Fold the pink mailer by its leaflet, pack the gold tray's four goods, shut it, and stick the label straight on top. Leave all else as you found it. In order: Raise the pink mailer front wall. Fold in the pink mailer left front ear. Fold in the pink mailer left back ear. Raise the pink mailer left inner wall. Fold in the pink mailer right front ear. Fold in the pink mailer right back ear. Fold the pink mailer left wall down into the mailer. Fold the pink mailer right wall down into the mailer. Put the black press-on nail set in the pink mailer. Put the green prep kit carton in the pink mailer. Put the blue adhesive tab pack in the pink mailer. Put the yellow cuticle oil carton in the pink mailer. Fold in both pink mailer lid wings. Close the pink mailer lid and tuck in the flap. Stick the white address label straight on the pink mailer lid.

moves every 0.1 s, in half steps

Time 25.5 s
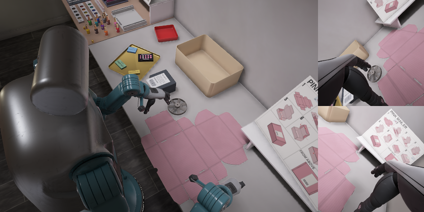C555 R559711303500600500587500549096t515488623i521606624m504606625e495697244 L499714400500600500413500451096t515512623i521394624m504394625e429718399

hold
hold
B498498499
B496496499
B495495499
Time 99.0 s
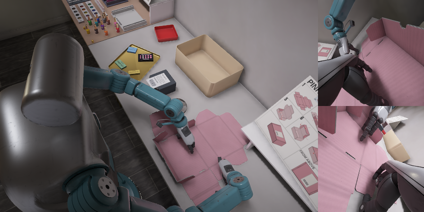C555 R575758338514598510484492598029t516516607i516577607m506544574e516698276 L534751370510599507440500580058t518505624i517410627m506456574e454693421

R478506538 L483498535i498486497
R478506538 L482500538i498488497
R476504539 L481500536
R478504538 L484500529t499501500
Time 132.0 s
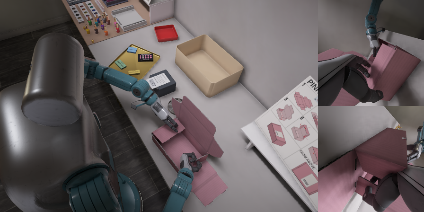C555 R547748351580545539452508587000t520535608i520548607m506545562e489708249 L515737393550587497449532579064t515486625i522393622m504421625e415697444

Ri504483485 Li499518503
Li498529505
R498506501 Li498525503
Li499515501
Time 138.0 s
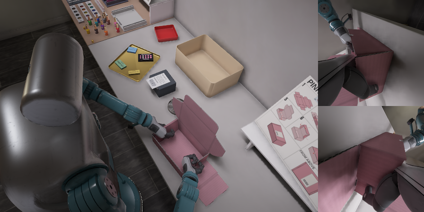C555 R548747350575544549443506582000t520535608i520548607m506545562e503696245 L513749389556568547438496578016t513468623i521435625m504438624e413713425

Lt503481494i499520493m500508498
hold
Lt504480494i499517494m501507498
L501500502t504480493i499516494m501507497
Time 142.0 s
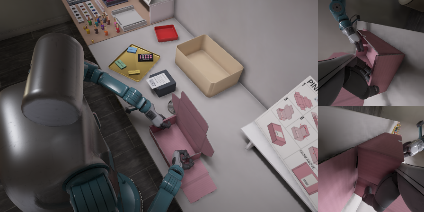C555 R538746353581545537456507589000t520533608i520549608m506545563e475715253 L508739396553578534450496586023t513473624i522435625m504435625e414699443

R485452481502502503500t500497499i499502500m500500499 L495450478486484524500
R489458476500502512500t499493501i498512500m500499504e491494484 L511474478487474518500t501497500
R499474478498504522500t498490501i498516500 L520490478488470516500
R504484479497506527500t497487500i498519500m500499508 L522500478488470516500
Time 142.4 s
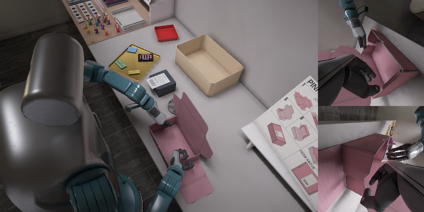C555 R536738349579550536457504590006t519528608i518556608m506544564e473714250 L508732392537587533439496579021t515471624i522436626m504435625e423700440

R508488477495508528500t496485503i498518499m500500506 L524502477490468515500
R510490476496508530500t497491501m500500506 L524506477490468515500
R510494474496506530500t498497499m500500504 L523508480490468515500
R510496474495506528500t499502497 L521510484490470515500
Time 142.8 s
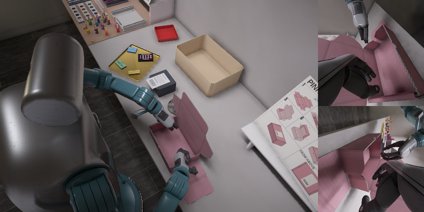C555 R537736343566569529462497592031t515514609i516577607m506544573e478712248 L513733387516593532421493560021t515471624i522436626m504435625e432703431

R513498474495506528500t501503497 L518514488488470516500
R513502474496506530500m500500501 L515520489486470517500
R513504474496506530500 L514528492484472516500
R516510468495506528500e519490496 L510536494484474516500
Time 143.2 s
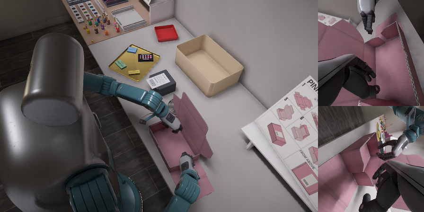C555 R539737337551583524468492594028t516517607i516577607m506543574e484709247 L516737384498597524410488542021t515471624i522436626m504435625e438705423

R521518461495508528500 L506540499484474516500
R525530454498508529500 L505542502482474517500
R530540451498506529500 L504542503481474515500
R532546450498506529500 L502540503486478512500
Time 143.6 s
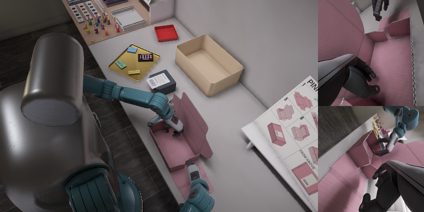C555 R544743327533592520474489596028t516517607i516577607m506543574e488706245 L516746384483598509405481526021t515471624i522436626m504435625e438707418

R531548453498506529500 L501538502
R528544457499506526500 L501536502498496501500
R523534464497504520500 L500534500
R515522478498504513500 L498526501i500499500
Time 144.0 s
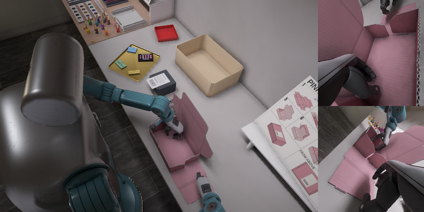C555 R549752318516597518481485597028t516517607i516577607m506543574e492704246 L517753384480598504404480522018t515471624i521439625m504437625e438708416

L494524501i500496501
R502504499 Li500493501
Li500492502m500496502
Li500491503m501495503
Li500490503m501494503
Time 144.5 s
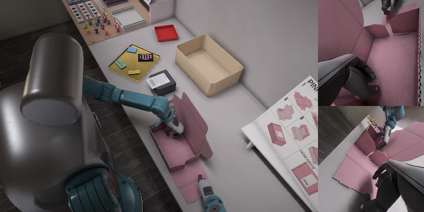C555 R550754317514598517482485597028t516517607i516577607m506543574e493704246 L517753383482598504404481522017t515471624i521441623m504438624e438708416

Li500489503
R501500502 Li500488503m500493503
Li500487503
R501500502 Li500486504m500492504
Li500485504
Li500485504m500492504
R500502500 Li500484503m500492503
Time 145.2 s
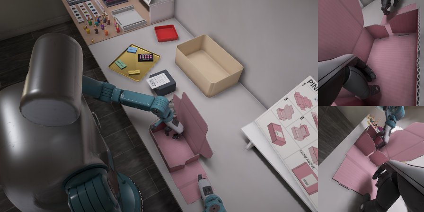C555 R549754317514598517482486597028t516517607i516577607m506543574e493705246 L517753384482598504404481522018t515471624i521439625m504437625e437708416

R496510497 Li500483503m500491503
R493518492498502501500 Li501482503
R490520490499504503500
R490520490499504503500 Li501481503
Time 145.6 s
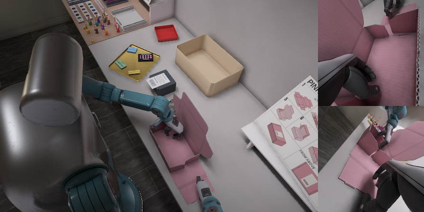C555 R548756315513598516484486598028t516517607i516577607m506543574e491705245 L517753384482598504404481522018t515471624i521439625m504436625e437708416

R495512496 Li501480503m500491503
hold
Rt500499500 Li501479503m499490503
R502504499500500500500
Li501478503m499490504
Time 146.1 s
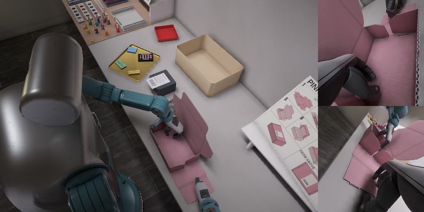C555 R547758315513598516485486598028t516517606i516577607m506543574e490705245 L517753384481598504404481522019t515471624i521438625m504436625e437708416

R501504502 Li501478503
R499504507 Li501477503
R496504514t500498501
R495504516 Li502476503
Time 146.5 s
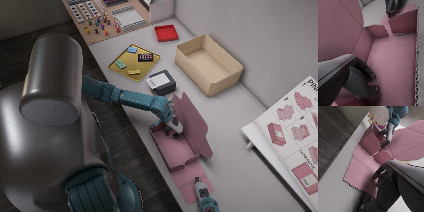C555 R546758315514598516485486598028t516517607i516577607m506543574e490705245 L517753384481598504404481522019t515471624i521438625m504435625e437708417

R495502516
R497502511 Li502475503
R499500507t501501500
R500496504 Li502474502
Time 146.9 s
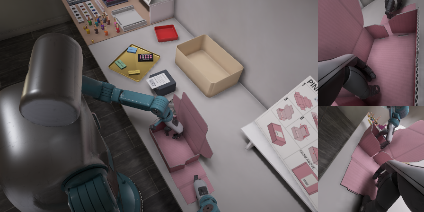C555 R546757317514598515485487598031t515514608i516577607m506543574e490706246 L517752384481598504404481522020t515471624i521438625m504435625e437708417

R502492503t502502499
R506494494t502503498
R510500485 Li502474502
R508510486
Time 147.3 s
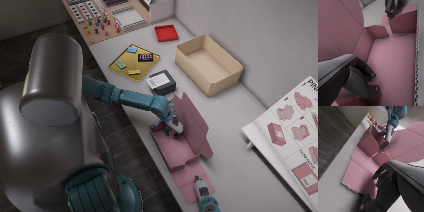C555 R546756316513598516484486598028t517517607i516577607m506543574e490705245 L517752384482598504404482522023t515471624i521432626m504434626e437708417

R506516494t499500500
R500512504 Li501482501
R498504513 Li501485501m500495501
R495504516t500499500 Li501488501m500497501
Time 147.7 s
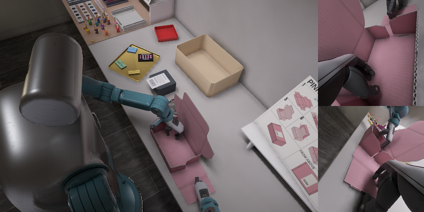C555 R546758315514598516485486598028t516517606i516577607m506543574e490705245 L517752383483598503404483522028t515471624i522426626m504431627e437708417

R494502517 Li501490502m500498501
R494492515 Li501492501m500499500
R495480512t501501500 Li500493501m501500500
R497472511 Li500494501
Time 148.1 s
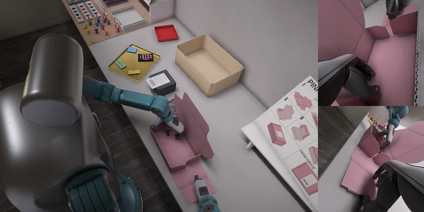C555 R546756317514598515485487598031t515514608i516577607m506543574e490705245 L518752383483599503404483522027t515471624i522428627m504431627e437708417

R495468512503500501500t501503499 Li500495502m501501500
R494464515 Li500496501m500502499
R492458518504500503500t501504498 Li500497501m500503499
R489448525506500503500 Li501498501m499503499
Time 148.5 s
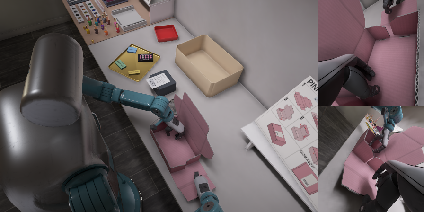C555 R545748319513598517484485598030t515515607i516577607m506543574e491703243 L518752383483599503404483522025t515471624i521430627m504433626e437708416

R486440533506500503500e507500505 Li501499501
R480442543505500504500 Li501500500
R478448551504498507500t502502499 Li500501500
R476454555t502501499
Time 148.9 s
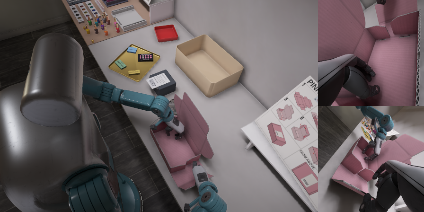C555 R542737325511597520485482597027t516518606i516577607m506543574e493703245 L518752383484599503404483522024t515472624i522430627m504435626e437709416

R475458558500500504500 Li500503500
R472464561498502505500t501499500 Li500503500
R472470564496502505500t500499500 Li500504500
R473476566496500505500 Li500505499
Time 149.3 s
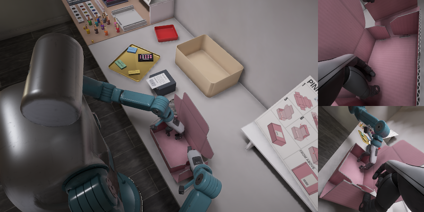C555 R536728338507598520485482597027t517518606i516577607m506543574e498705253 L518752383484599503404483522024t515471624i521431626m504435626e437708416

R471482567495500503500t500499500 Li500506499
R469490568495500503500t500499500 Li500507499
R471498567495500503500t500498500e509516561
R473504563496500500500t499499500e504516560 Li500504500
